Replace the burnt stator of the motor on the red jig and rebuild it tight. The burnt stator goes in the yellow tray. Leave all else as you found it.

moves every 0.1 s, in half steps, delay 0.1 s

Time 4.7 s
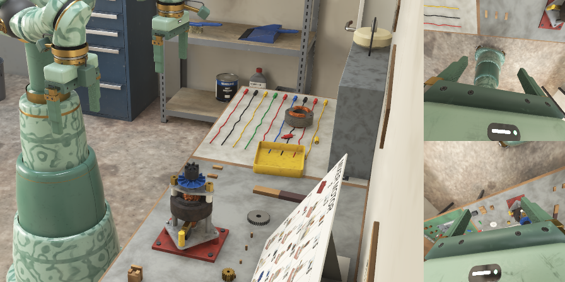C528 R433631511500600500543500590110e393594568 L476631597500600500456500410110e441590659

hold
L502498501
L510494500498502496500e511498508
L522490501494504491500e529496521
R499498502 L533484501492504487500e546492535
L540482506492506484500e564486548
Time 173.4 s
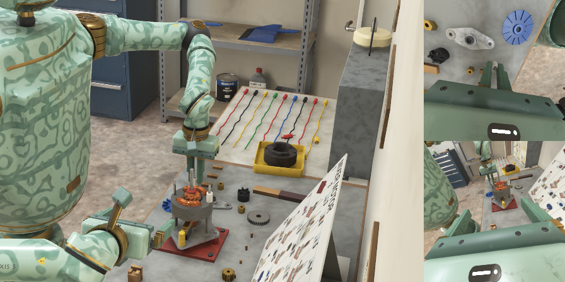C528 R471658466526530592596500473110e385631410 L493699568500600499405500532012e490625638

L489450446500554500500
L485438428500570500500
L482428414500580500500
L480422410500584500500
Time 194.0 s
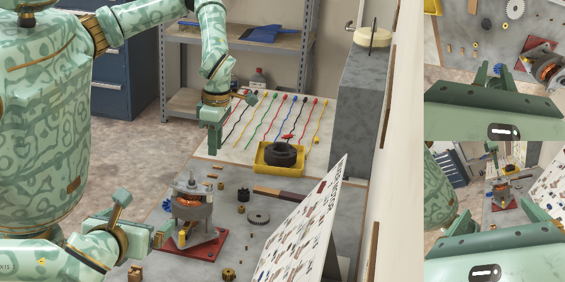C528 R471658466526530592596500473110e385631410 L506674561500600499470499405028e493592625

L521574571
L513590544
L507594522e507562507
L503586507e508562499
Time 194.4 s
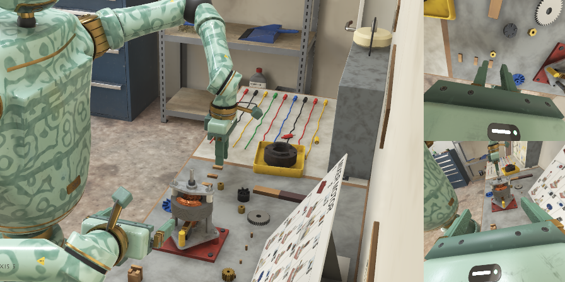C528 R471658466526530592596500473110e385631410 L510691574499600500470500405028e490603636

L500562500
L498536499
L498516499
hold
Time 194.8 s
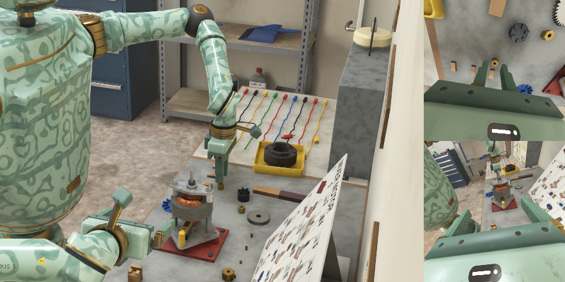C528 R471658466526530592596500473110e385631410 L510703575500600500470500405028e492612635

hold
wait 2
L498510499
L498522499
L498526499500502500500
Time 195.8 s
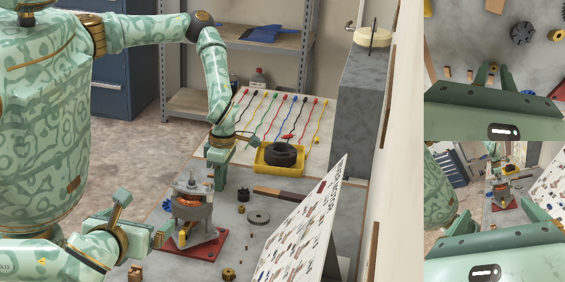C528 R471658466526530592596500473110e385631410 L509709574500600500469500405028e493616634

hold
L500500500
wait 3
L499498502500500500472
hold
hold
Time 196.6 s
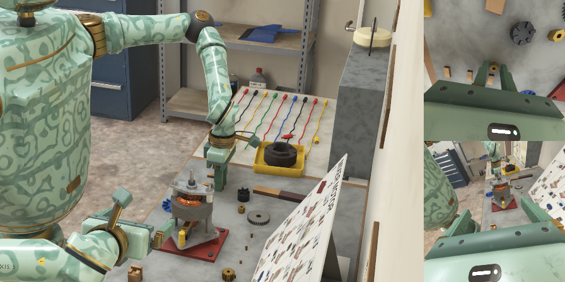C528 R471658466526530592596500473110e385631410 L510709574500600500469500405015e493616634

hold
L500492500
L500480500
L497464493500498500500
L497452483500494500500
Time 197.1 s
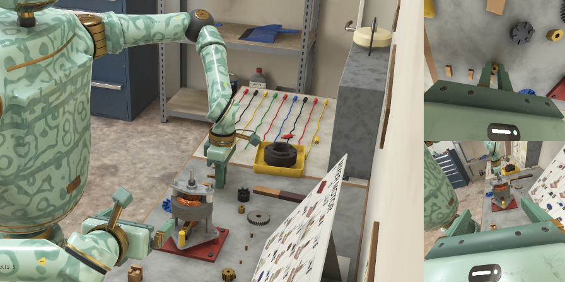C528 R471658466526530592596500473110e385631410 L510707574500600500469500405015e492615635

L495446465500486500500
L492446443500478500500
L489442421500470500500
L488434406500464500500
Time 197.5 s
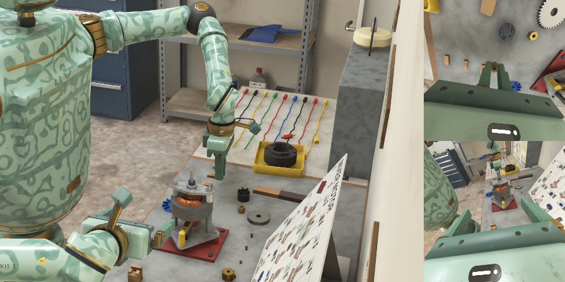C528 R471658466526530592596500473110e385631410 L508695565500600500482500402015e495607627

L487428398500460500500
L487428398500460500500
L487428398499458502500
L487428398499458502500
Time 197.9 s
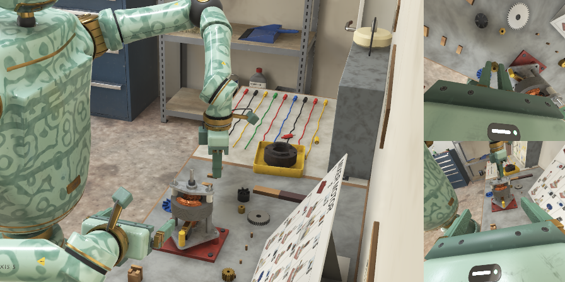C528 R471658466526530592596500473110e386631410 L506680543500600500511500401015e497595607

L487430400500460500500
L487434405498464499500
L487444418498468499500
L491458437497472500500
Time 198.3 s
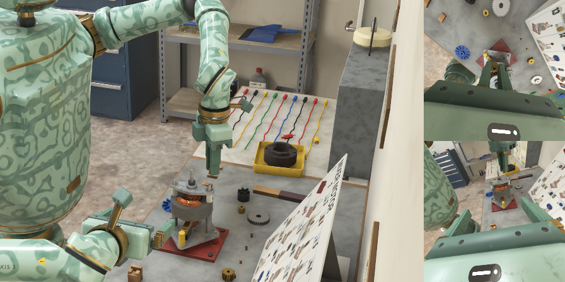C528 R471658466526530592596500473110e386631410 L503665522500600500539500408015e493586589

L494480459499482502500
L496506478500492500500
L500522490
L500526497
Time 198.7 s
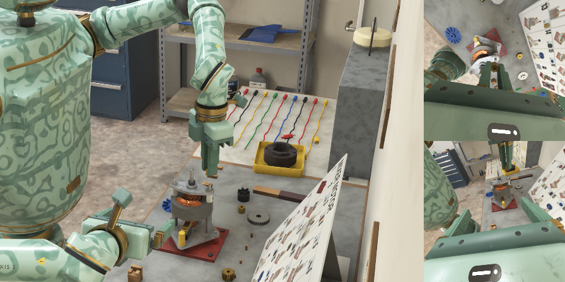C528 R471658466526530592596500473110e385631410 L502663514500600500549500413015e492586582

L500518500
L499508502
hold
hold
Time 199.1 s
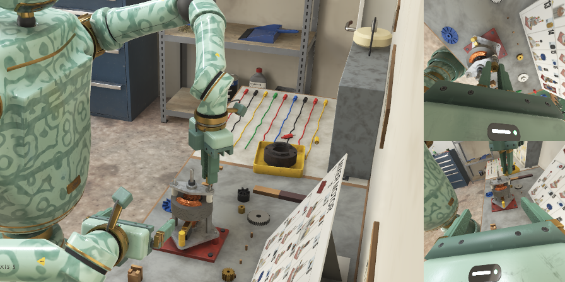C528 R471658466526530592596500473110e385631410 L502666514500600500549500413015e493588582

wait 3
L500498500
L500500500
L500504500
L499508502
L499508502
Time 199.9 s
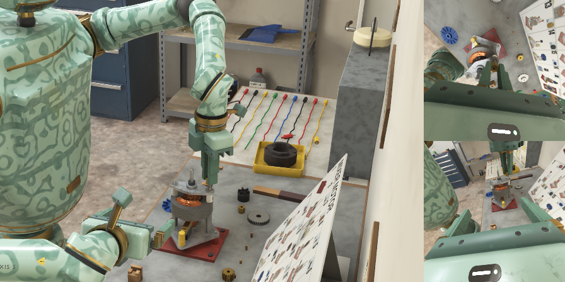C528 R471658466526530592596500473110e385631410 L502667514500600500549500413015e493588582

L500508500
L500508500e498498496
L499508502
L497508500
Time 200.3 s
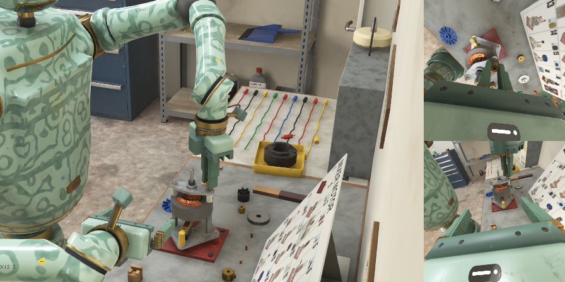C528 R471658466526530592596500473110e385631410 L502669514500600500549500413015e493589581

L499506502
hold
hold
L499500502500546500500
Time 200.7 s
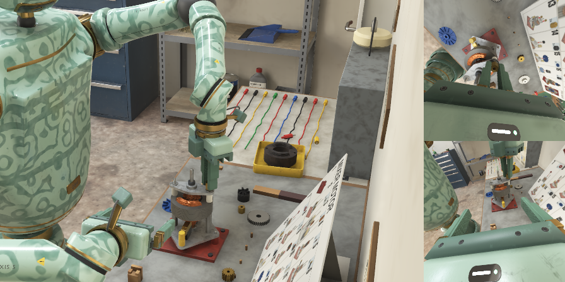C528 R471658466526530592596500473110e385631410 L502670514500600500549500413015e493589581

L499500502500592500500
L500500500500610500500
L500500500500612500500
L500500500498612499500
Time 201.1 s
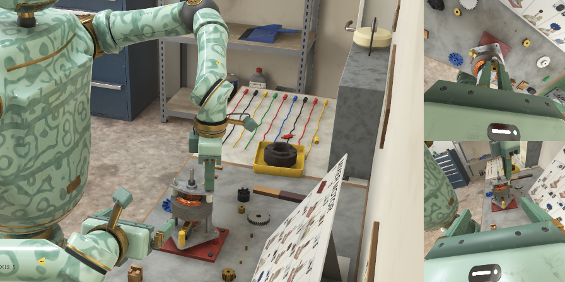C528 R471658466526530592596500473110e385631410 L502670514500600500488500401015e495594583

L499500502498610499500
L499500502498612499500
L500500500500612500500
L500500500501612498500
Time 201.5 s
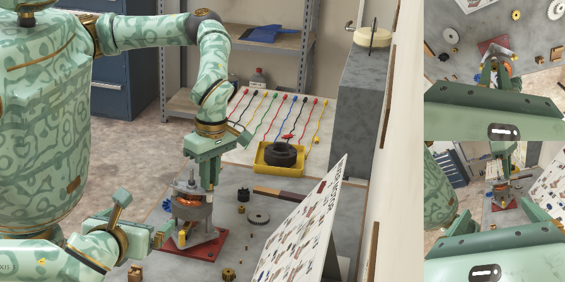C528 R471658466526530592596500473110e385631410 L502670514500600500413500451015e498605586

L500500500500610497500
L499500502498612499500
L499500502498612499500
L499500502498612499500
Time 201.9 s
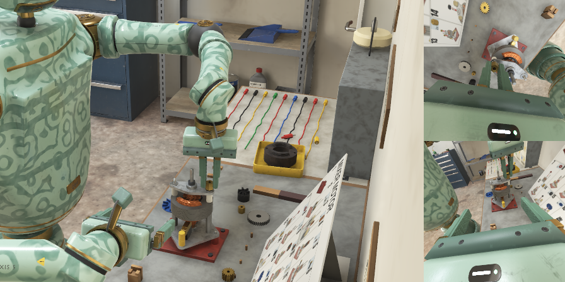C528 R471658466526530592596500473110e385631410 L502670514500600500405500530015e499612587

L499500502500612497500
L499500502500612497500
L499500502500612500500
L499500502500612500500
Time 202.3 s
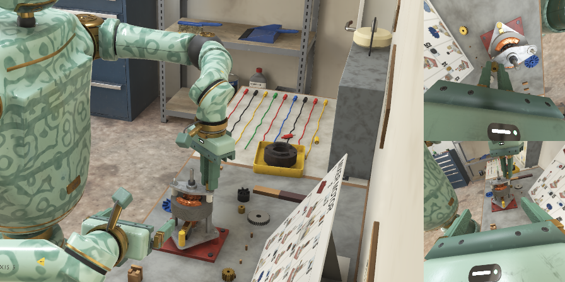C528 R471658466526530592596500473110e385631410 L502670514499600500458500591015e498619587

L499500502500612497500
L500502503500612497500
L500502503498612499500
L500502503500612500500
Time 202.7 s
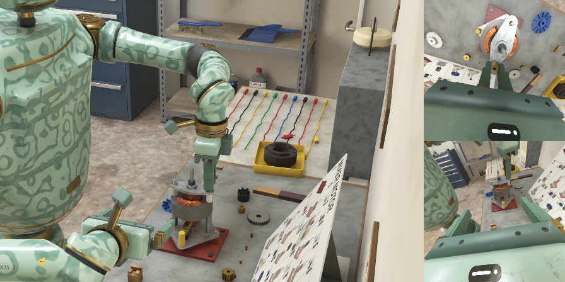C528 R471658466526530592596500473110e385631410 L502670514500600500528500596015e498624586

L500502503501612498500
L500502503500612497500e490540493
L500502503498612499500
L500502503500612500500
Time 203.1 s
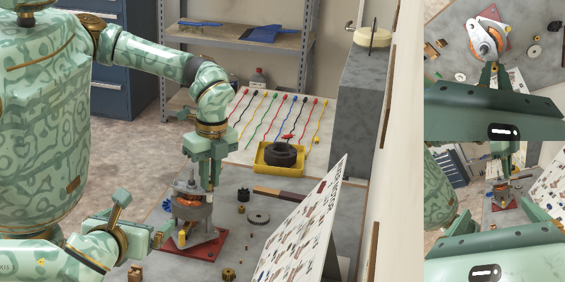C528 R471658465526530592596500473110e385631410 L502670514500600500590500544015e496632585

L500502503501604498500
L500502503501566498500
L500502503500524500510
L500502503500504500500
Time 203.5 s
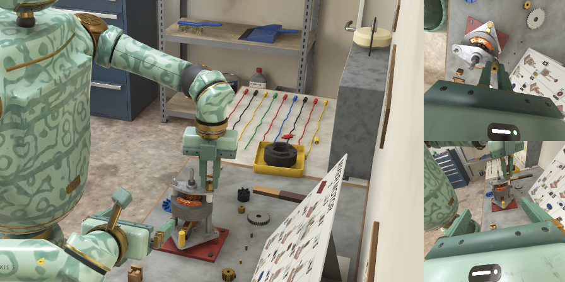C528 R471658466526530592596500473110e385631410 L502670514500600500599500486015e494637583

hold
hold
L497498500500492500500
L497498500500452500500
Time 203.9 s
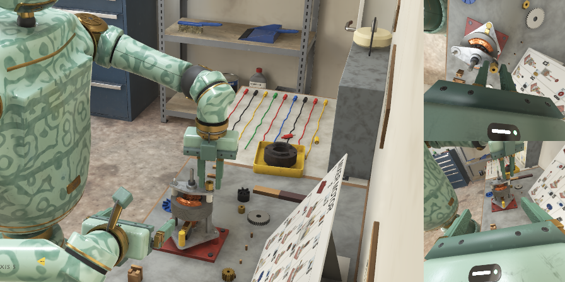C528 R471658466526530592596500473110e386631410 L502671514500600500599500486025e494637583

L500498500500408500500
L500498500500386500500
L500498500500380500500
L499498502500382500500
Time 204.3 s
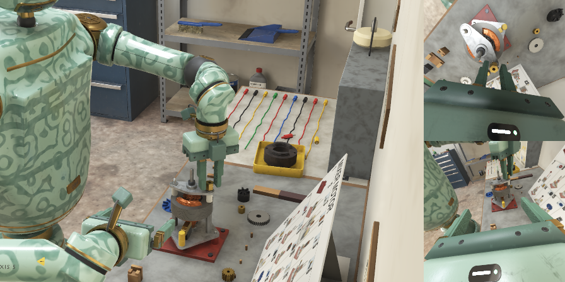C528 R471658466526530592596500473110e385631410 L502671514500600500587500550025e496632585

L499498502499382502500e507470507
L500498500499382502500
L500498500500382500500
L500498500500382500500
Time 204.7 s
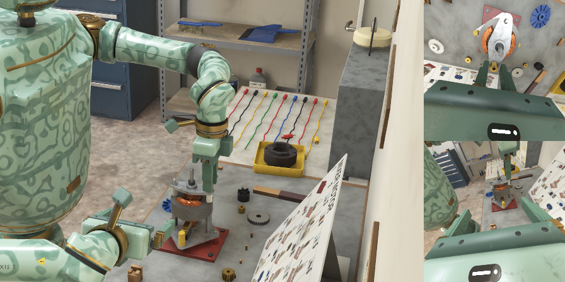C528 R471658466526530592596500473110e385631410 L502671514500600500507500600025e498622586

L497498500499382502500
L497498500499382502500
L500498500500382500500
L500498500502382501500
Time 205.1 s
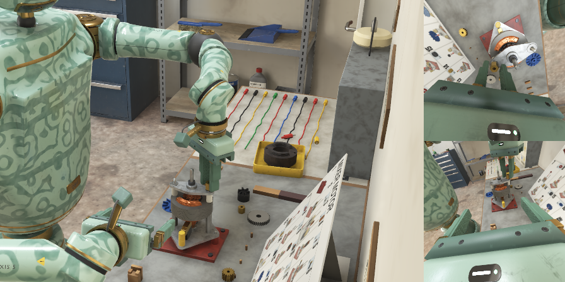C528 R471658466526530592596500473110e385631410 L502671514500600500428501569025e499614587

L497498500499384502500
L499498502499382502500
L499498502499382502500
L498498499500382500500
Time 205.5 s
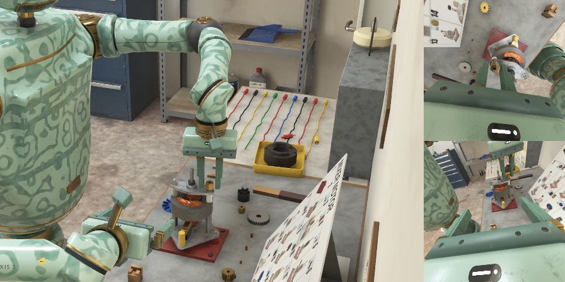C528 R471658466526530592596500473110e385631410 L502671514500600500400500500025e498608587

L498498499502384501500
L500498500499384502500
L500498500499382502500
L499498502499382502500
